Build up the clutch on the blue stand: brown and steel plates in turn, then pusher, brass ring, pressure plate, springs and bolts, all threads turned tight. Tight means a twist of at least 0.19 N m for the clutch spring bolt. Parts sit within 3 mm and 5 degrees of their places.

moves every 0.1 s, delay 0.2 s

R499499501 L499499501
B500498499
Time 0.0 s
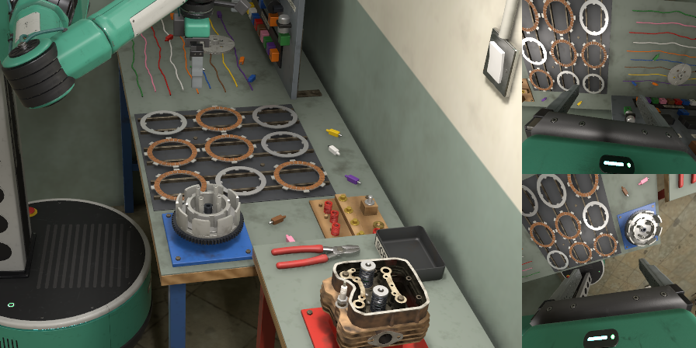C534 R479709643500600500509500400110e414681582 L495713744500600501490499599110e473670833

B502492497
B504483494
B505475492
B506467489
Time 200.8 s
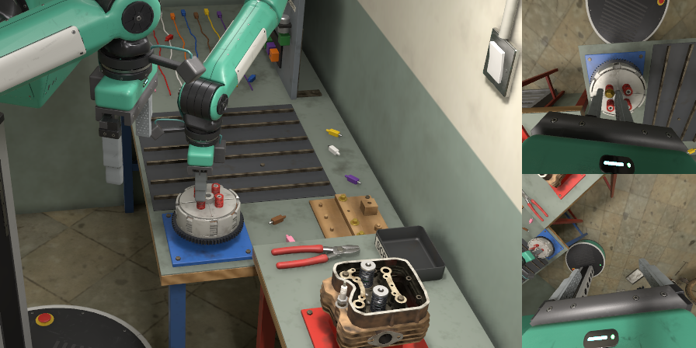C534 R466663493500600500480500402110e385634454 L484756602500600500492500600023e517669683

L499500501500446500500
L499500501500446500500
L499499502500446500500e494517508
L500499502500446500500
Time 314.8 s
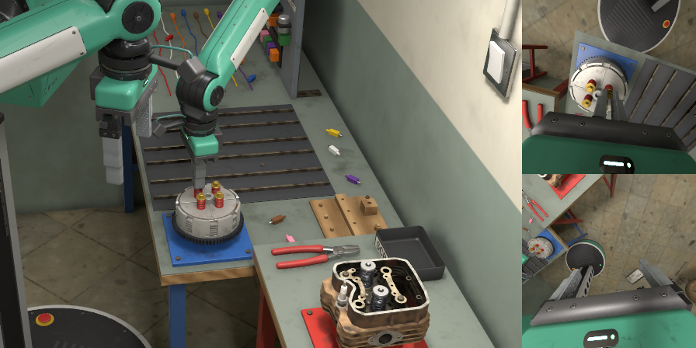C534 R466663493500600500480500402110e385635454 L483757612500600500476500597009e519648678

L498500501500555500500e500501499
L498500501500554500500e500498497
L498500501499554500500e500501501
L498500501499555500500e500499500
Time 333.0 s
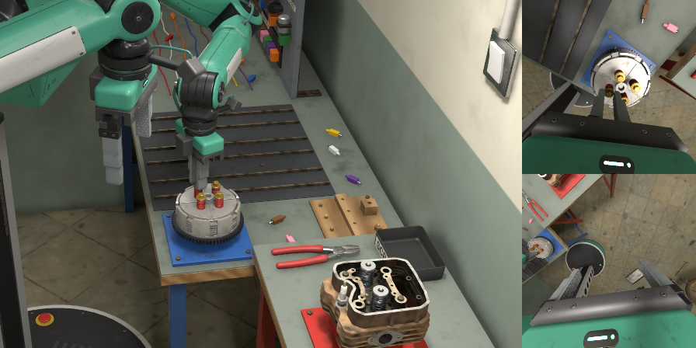C534 R466663493500600500480500402110e385635454 L482757611500600500559500419017e496707703

L499500501500500500483
hold
hold
hold
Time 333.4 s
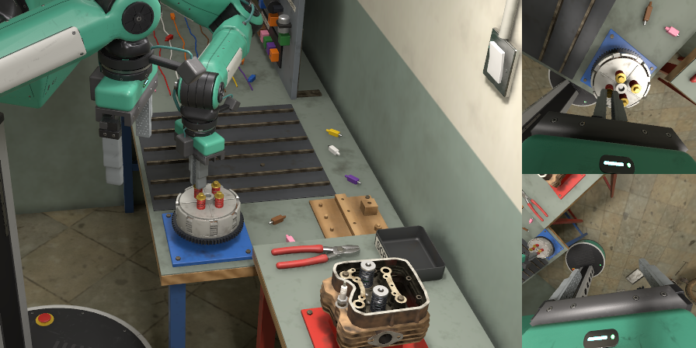C534 R466663493500600500480500402110e385635454 L482757611500600500560500420009e496707703

L499500501500504500500
L499500501500523500500
L499500501499543500500
L499500501499552499500
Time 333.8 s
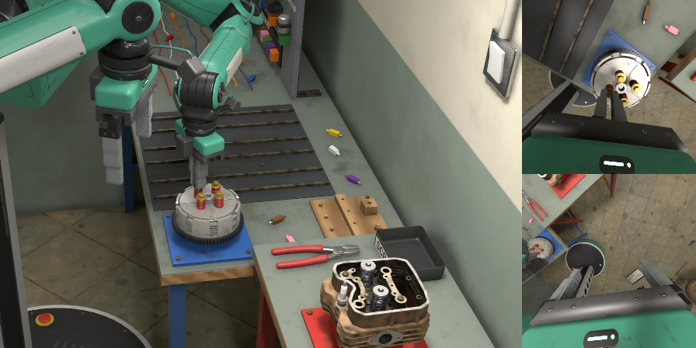C534 R466663493500600500480500402110e385635454 L482757611500600500555500417009e497707703

L499500501499553499500e515477496
L499500501500554499500
L499500501500554500500
L499500501500555500500
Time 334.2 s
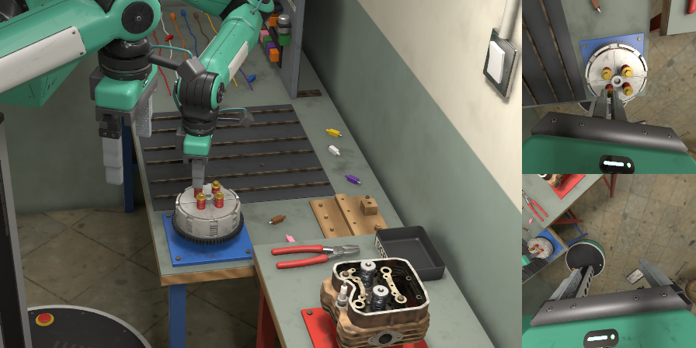C534 R466663493500600500480500402110e385635454 L482757612500600500483500401009e502699702

L499500501499555500500e512477494
L499500501499554500500
L499500501500554499500
L499500501500554499500
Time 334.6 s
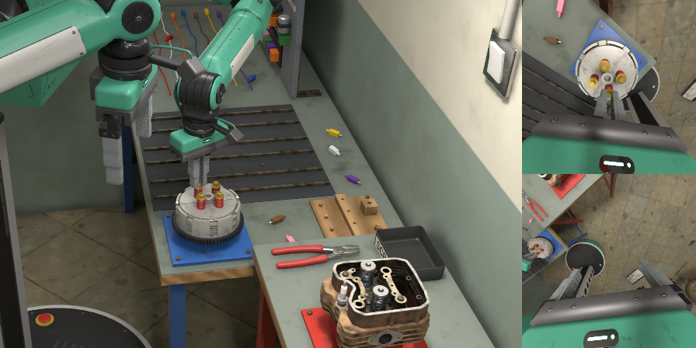C534 R466663493500600500480500402110e385635454 L482757612500600500417500445009e508689700

L499500501499554500500e509478490
L499500501499554500500
L499500501499554500500
L498500501500554499500
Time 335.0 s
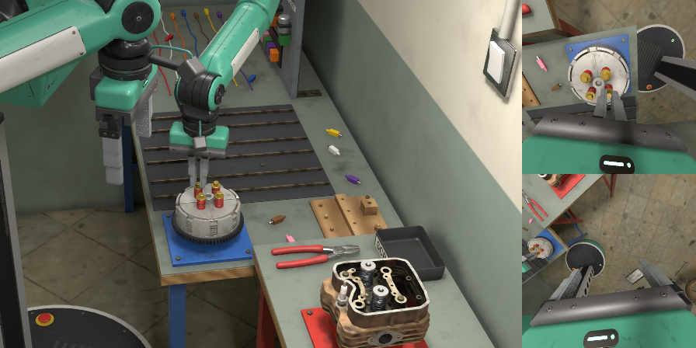C534 R466663493500600500480500402110e385635454 L482757612500600500402500522009e512680696

L498500501500555499500e508478488
L498500501500554500500
L498500501500554500500
L498500501500554500500
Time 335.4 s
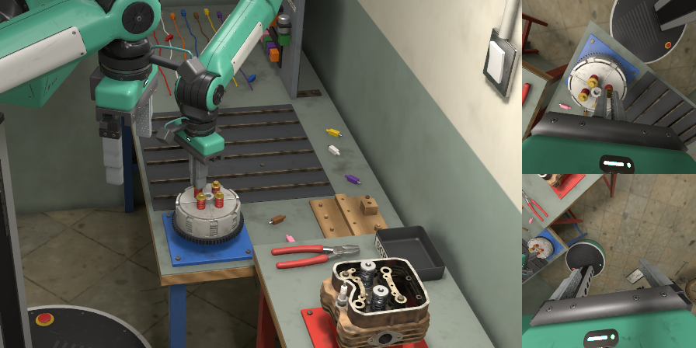C534 R466663493500600500480500402110e385635454 L482757612500600500448500585009e515671692

L498500501500555500500e505477486
L498500501500555500500
L498500501500554500500
L498500501500554500500
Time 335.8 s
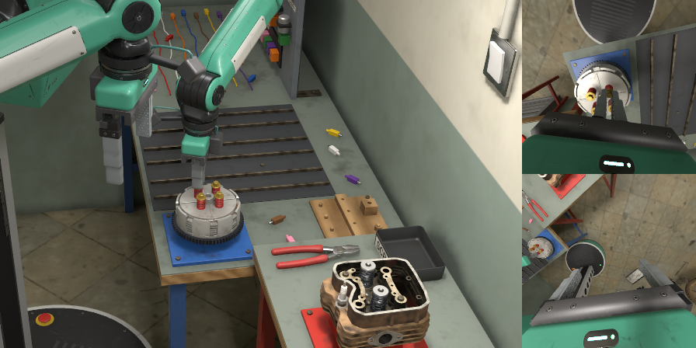C534 R466663493500600500480500402110e385635454 L482757612500600500526500597009e518662687

L498500501500554500500e502480484
L498500501499555500500
L498500501499551500500
L498500501500532500500
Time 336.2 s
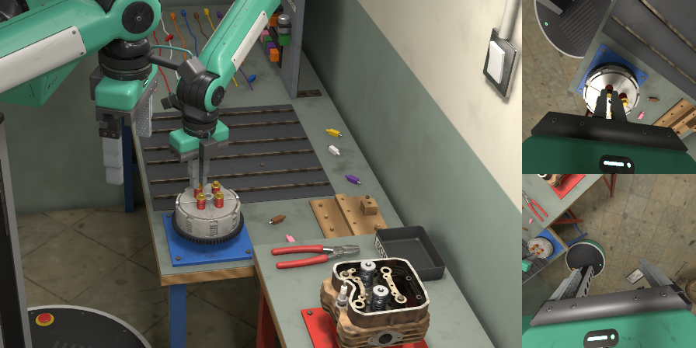C534 R466663493500600500480500402110e385634454 L482757611500600500587500549009e519653681

L498500501500512500500
hold
hold
L498500501500500500514
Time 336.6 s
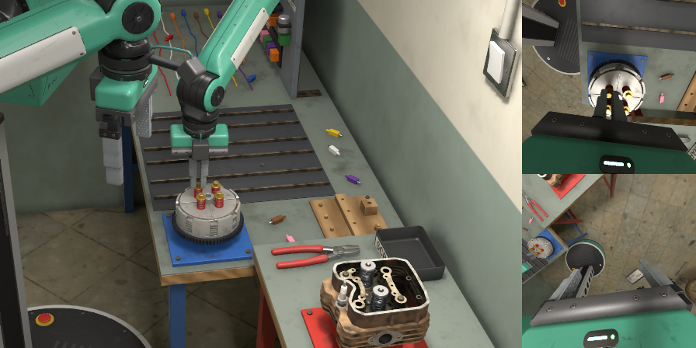C534 R466663493500600500480500402110e385634454 L482757611500600500599500512009e519648677

L498499501
hold
hold
L500499501499496500500
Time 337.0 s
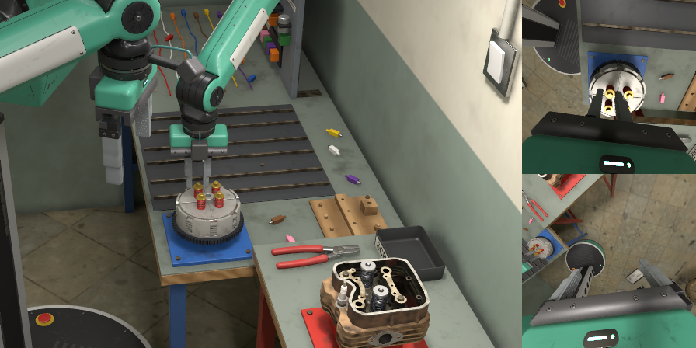C534 R466663493500600500480500402110e385634454 L482757612500600500599500512023e519648677

L500499501500477500500e500507506
L499499501500457500500
L499500501500448500500
L499500501500446500500
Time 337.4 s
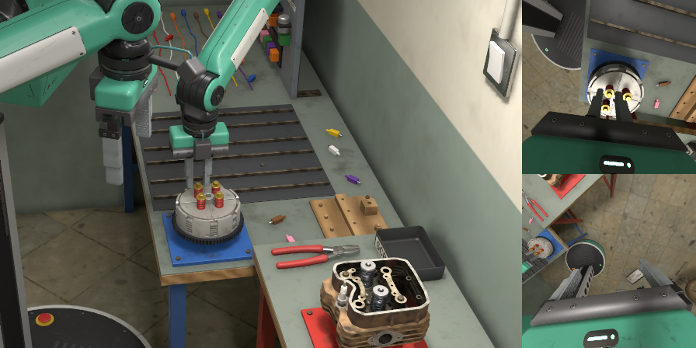C534 R466663493500600500480500402110e385634454 L482756612500600500594500534023e519649678

L500500501500446500500e498519512
L499499501500445500500
L499499501500446500500
L499499501500446500500
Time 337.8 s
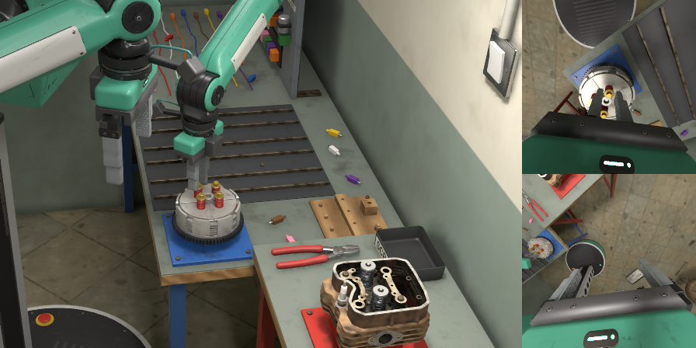C534 R466663493500600500480500402110e385635454 L482757611500600500541500591023e519658685

L500500501500445500500
L499500501500445500500e495520511
L499500501500446500500
L499500501500446500500
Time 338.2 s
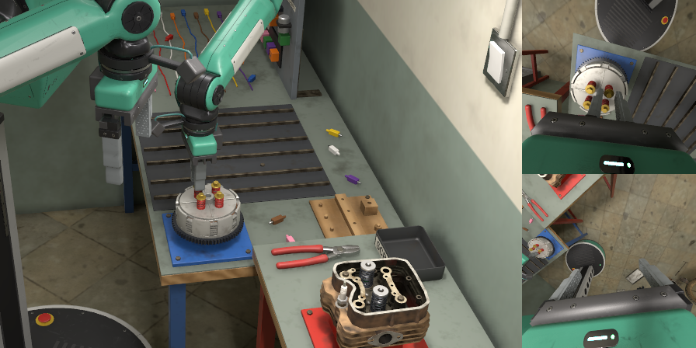C534 R466663493500600500480500402110e385635454 L482757611500600500463500593023e517667690

L500500501500446500500
L500499501500446500500e493520510
L499499501500446500500
L499499501500446500500
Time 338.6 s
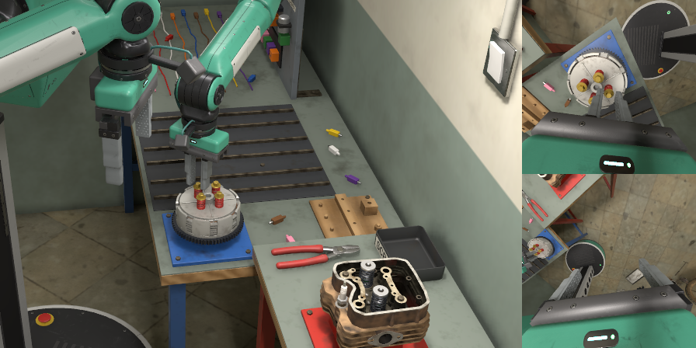C534 R466663493500600500480500402110e385635454 L482757611500600500407500538023e514676695

L499500501500446500500e491520508
L499500501500446500500
L499499501500446500500
L500499501500446500500
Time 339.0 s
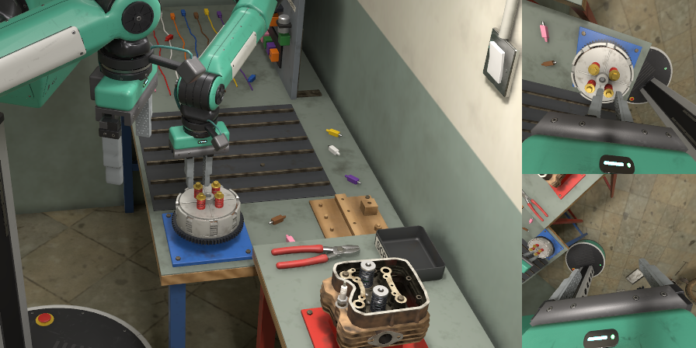C534 R466663493500600500480500402110e385635454 L482757611499600500409500459023e510685698

L500500501500446500500e489520505
L499500501500446500500
L499499501500446500500
L499499501500446500500
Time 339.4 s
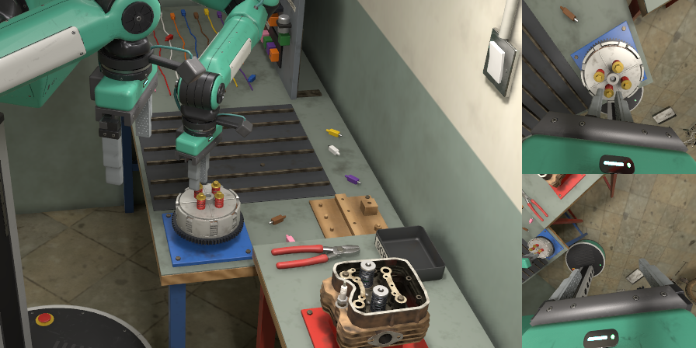C534 R466663493500600500480500402110e385635454 L482757611500600500466500406023e505694701

L499500502500446500500e486520502
L499500502501449500494
L500500501500468500500
L500501500
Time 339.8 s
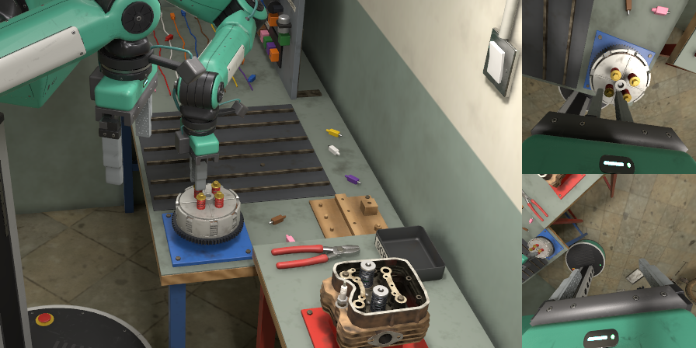C534 R466663493500600500480500402110e385635454 L482757612500600500544500410021e499704703

hold
L499500501500500500500
hold
L499499501500500500483
hold
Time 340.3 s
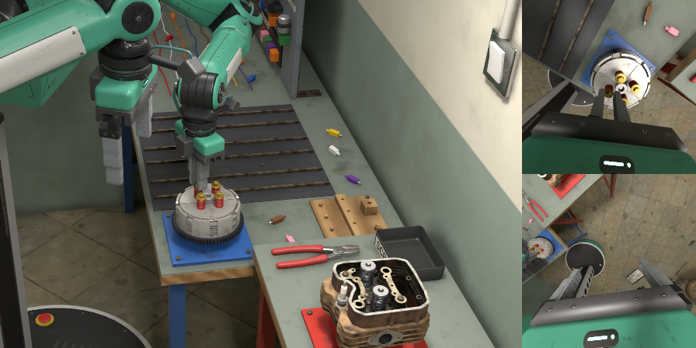C534 R466663493500600500480500402110e385635454 L482757611500600500560500420017e496707703

hold
L499500501
L499503501
L499509501
L499512501500512500500
L499513501500534500500
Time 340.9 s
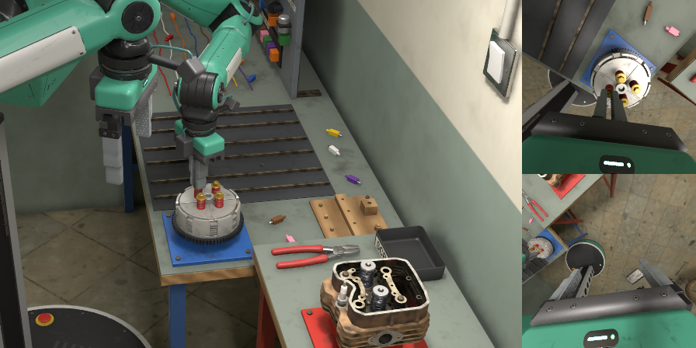C534 R466663493500600500480500402110e385635454 L482757611500600500560500420009e496707703

L499512501500549500500e514482497
L499511501500554500500e515479497
L499511501500555500500e513481496
L499511501500555500500e512482495
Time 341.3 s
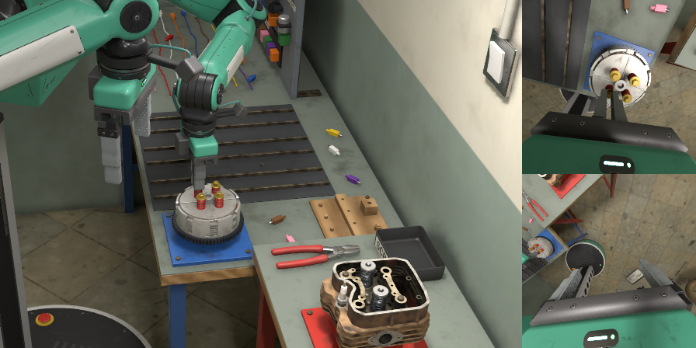C534 R465663493500600500480500402110e385634454 L482757611500600500523500403009e500702702

L499511501499555500500e511482495
L499511501499555500500e510482494
L499511501500555500500e510482493
L499511501500555500500e509483492
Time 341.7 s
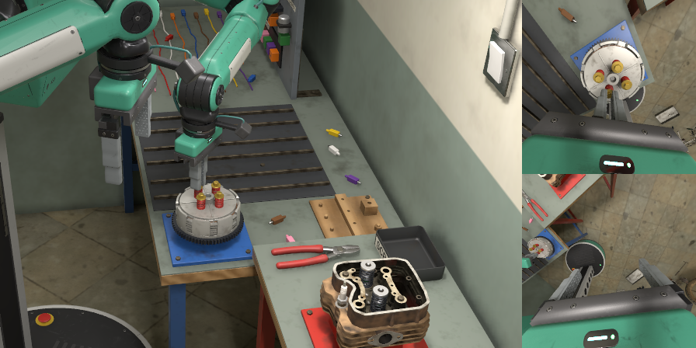C534 R465663493500600500480500402110e385634454 L482757612500600500446500416009e506692700

L499511501499555500500e509482492
L499511500499555500500
L499511500500555500500
L499511500500555500500
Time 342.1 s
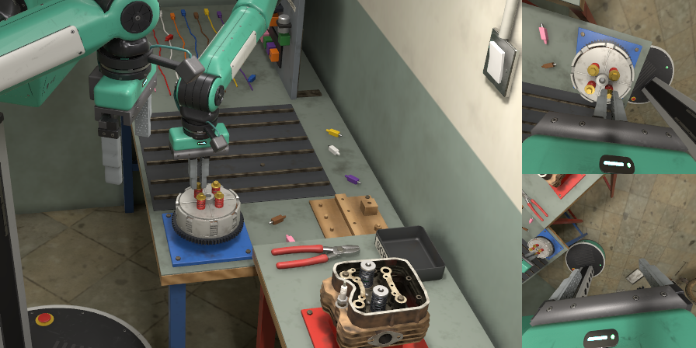C534 R465663493500600500480500402110e385634454 L482757612500600500402500481009e511682697

L498511500499555500500
L498511501499556500500e506483487
L498511501500556500500e507481486
L498511501500556500500e506482485
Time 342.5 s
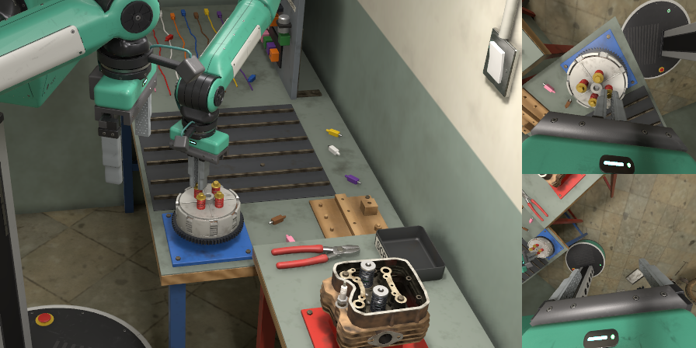C534 R465663493500600500480500402110e385634454 L482757612500600500418500557009e515674693

L498511501500557500500e505483484
L499511501500557500500e504484483
L499511501500556500500e503486483
L500511501499556500500e502485482
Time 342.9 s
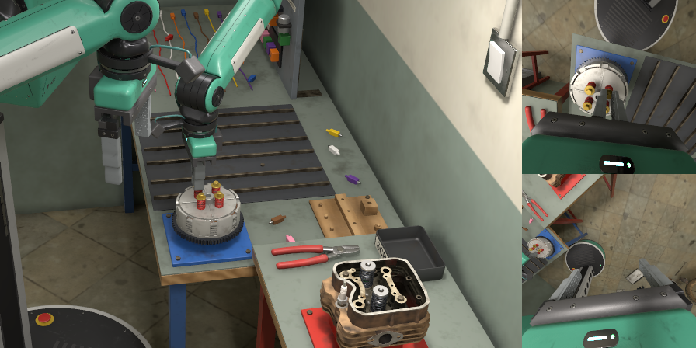C534 R465663493500600500480500402110e385634454 L482757611500600500484500599010e518663687

L500511500499555500500
L500511500500555500500
L500511499499556500500e500498489
L499511499499557500500e500502493
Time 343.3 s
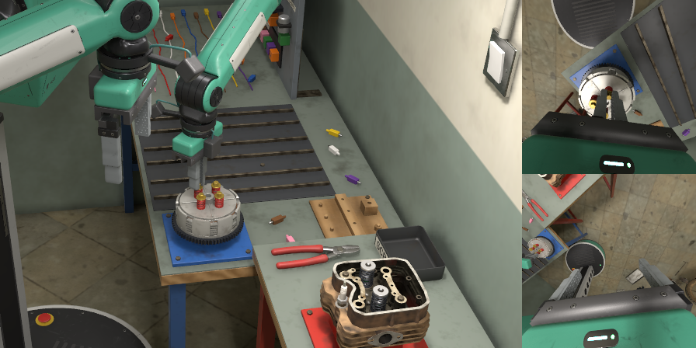C534 R465663493500600500480500402110e385634454 L482757612500600500560500580009e519654681

L499511500499544500500
L498511500499522500500
hold
L498511501500501501500
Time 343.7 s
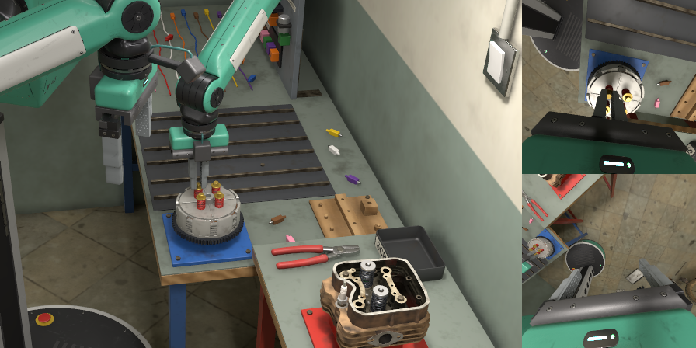C534 R466663493500600500480500402110e385634454 L482757612500600500598500518009e519649677

hold
hold
L498511501500523500500
L498511501500543500500
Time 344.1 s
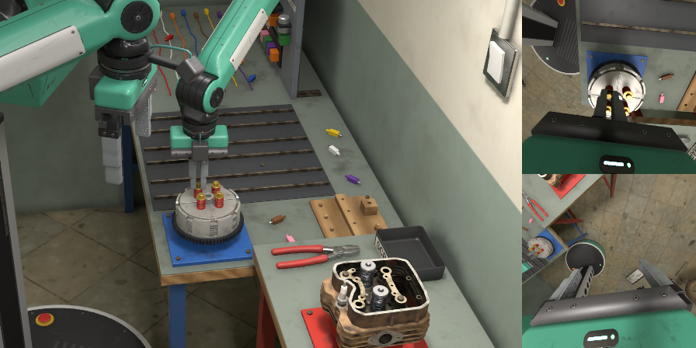C534 R465663493500600500480500402110e385634454 L482757612500600500599500512009e519648677

L498511501500533501500
L498511502500514501500
hold
hold
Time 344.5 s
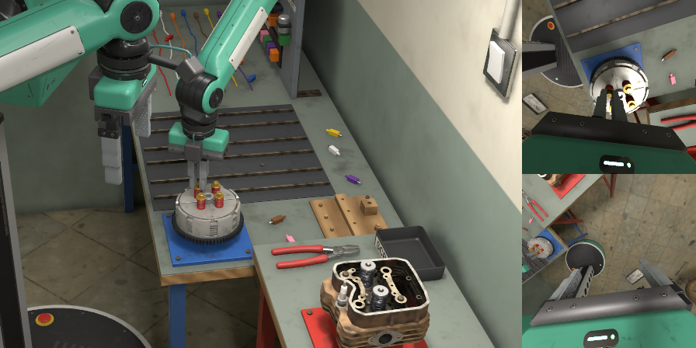C534 R465663493500600500480500402110e385634454 L482757611500600500597500474010e519644673

L498505502500501500513
L498498502
L498493502
L499488502499497500500
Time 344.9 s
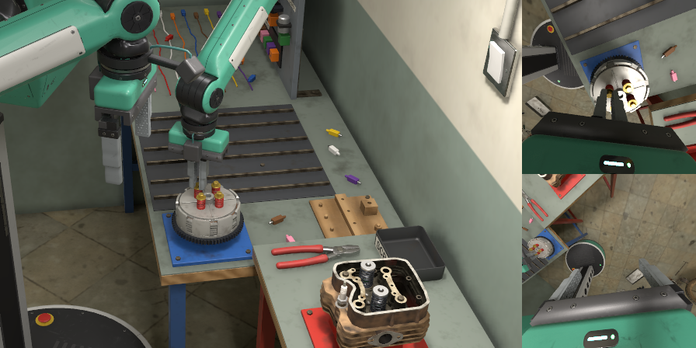C534 R466663493500600500480500402110e385634454 L482757611500600500596500472012e519644673

L499491501499478500500
L499496501500458500500e501512512
L499500501500448501500e501516513
L499500501500446501500
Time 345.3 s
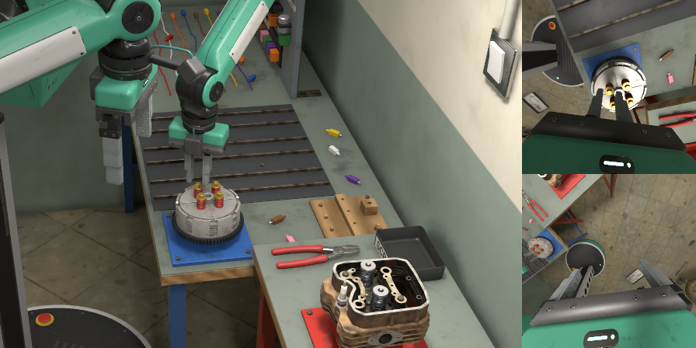C534 R466663493500600500480500402110e385635454 L482754611500600500599500484023e519643675

L500500501500446500500
L499500501500446500500
L499500502500446500500
L499500501500446500500
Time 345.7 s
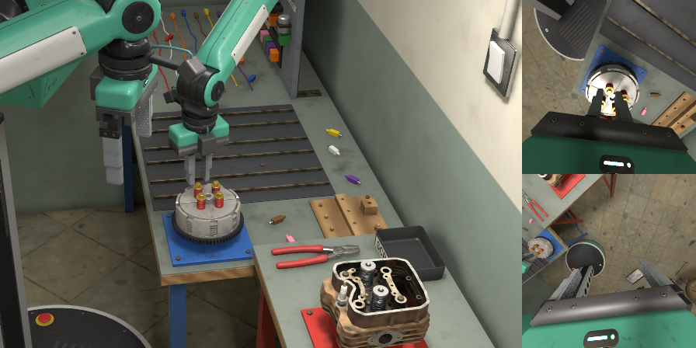C534 R466663493500600500480500402110e385635454 L482754611500600500581500559023e519650681

L499500501500445500500
L499500501500446500500e497519511
L500500501500446500500
L500500501500445500500
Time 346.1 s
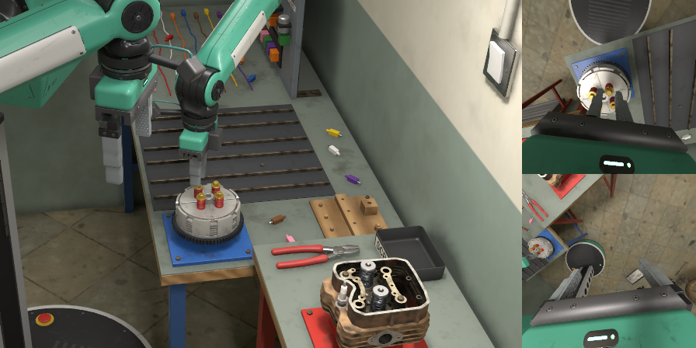C534 R466663493500600500480500402110e385635454 L482754611500600500513500599023e518660687

L499500501500445501500e495520511
L499500501500446500500
L499500501500446500500
L499500501500446500500
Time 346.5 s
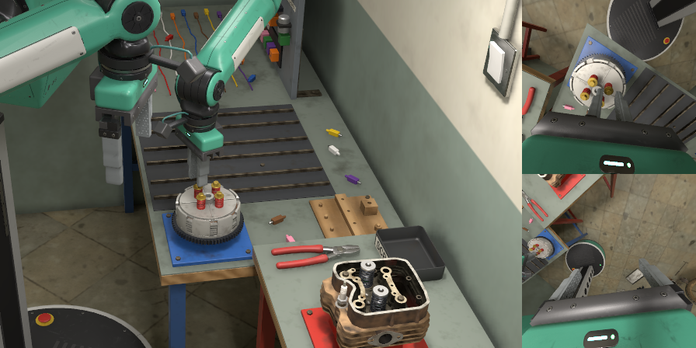C534 R466663493500600500480500402110e385635454 L482754611499600500437499578023e516668692

L499499501500446500500e493520509
L499500501500445500500
L500500501500445500500
L500500501500446500500e492519507
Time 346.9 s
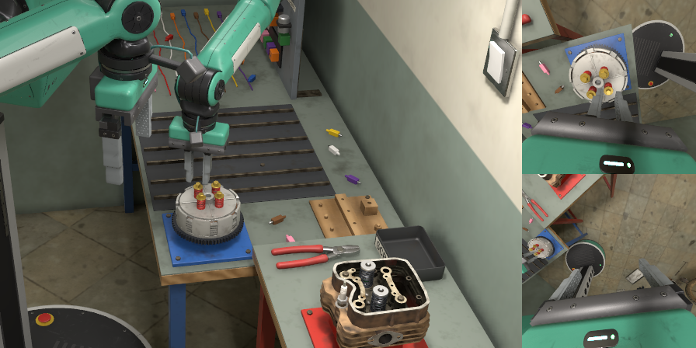C534 R466663493500600500480500402110e385635454 L482754611499600500400499509023e513677696

L499500501500446500500
L499500501500446500500
L499499501500446500500
L499499501500450500500e491517504
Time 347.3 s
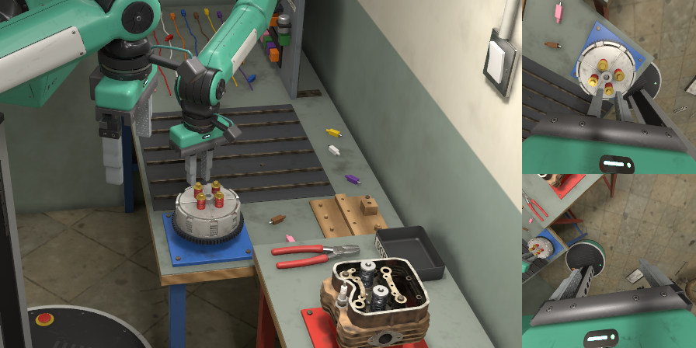C534 R466663493500600500480500402110e385635454 L482754611499600500425499434023e509686699

L500500498500468500500
L501500493
L502500485500498500500
L503499481
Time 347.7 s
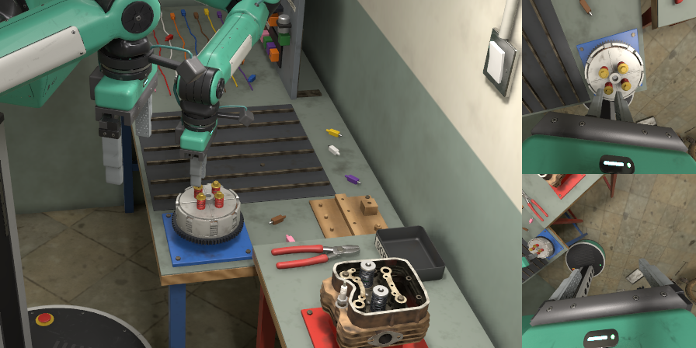C534 R466663493500600500480500402110e385635454 L482754611500600499483499402023e505694701

L503499483
L502500489
L500504496
L499507500500500500495
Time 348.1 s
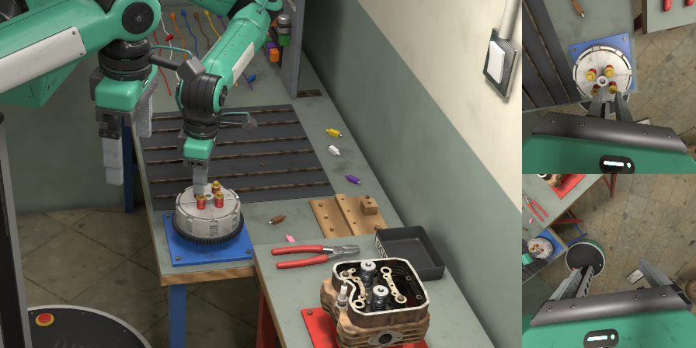C534 R466663493500600500480500402110e385635454 L484754604500600500484500401023e507695694

L499507501
L499504501
hold
hold
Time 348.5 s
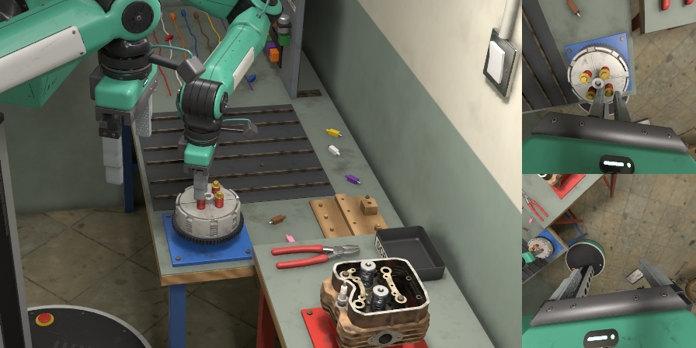C534 R466663493500600500480500402110e385635454 L484757602499600500484500401018e506696692

hold
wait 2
L500500501500500500482
hold
hold
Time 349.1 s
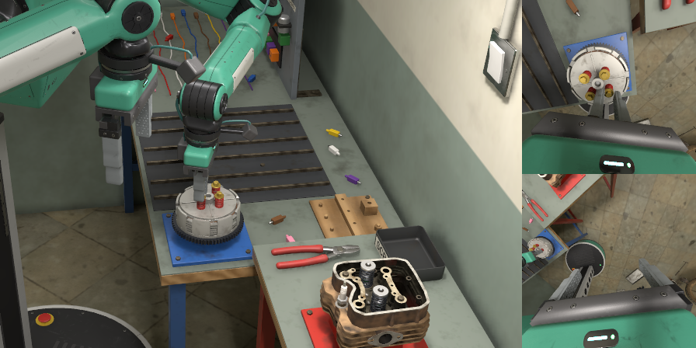C534 R466663493500600500480500402110e385635454 L484757602500600500484500401018e506696692

hold
L499503500
L499509500
L499513500499513499500
L499513500499535500500
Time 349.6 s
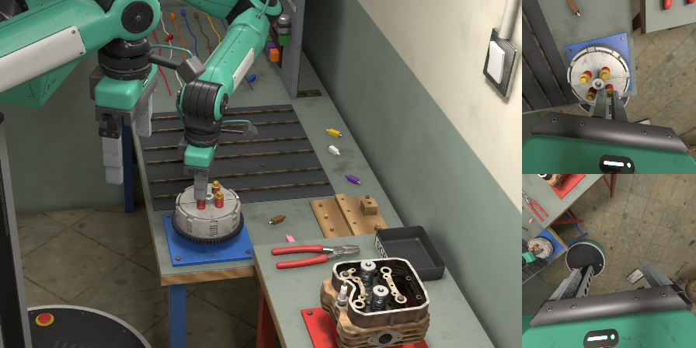C534 R466663493500600500480500402110e385635454 L484757603500600500484500401010e506696692

L499512500500550500500
L499511500500555500500e511480493
L499511500500557500500
L499511500500557500500
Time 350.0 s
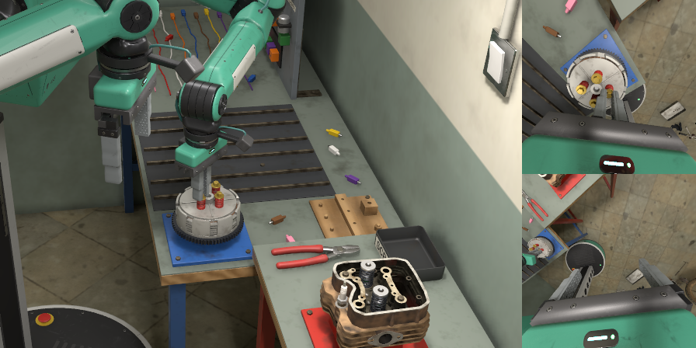C534 R465663493500600500480500402110e385634454 L484758603501600500437501423010e509692691

L498512500499558500500
L498512501499558500500
L498512501499558500500e507481490
L498512501500558500500
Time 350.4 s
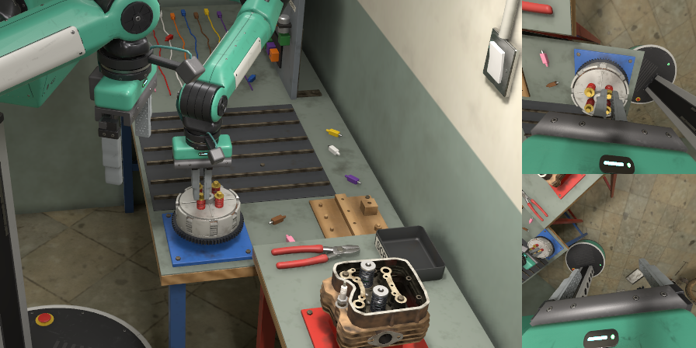C534 R465663493500600500480500402110e385634454 L484757602501600500400501494009e513682688

L498512502500558500500
L499512503500558500500
L500512503500546500500
L501512503500523500500
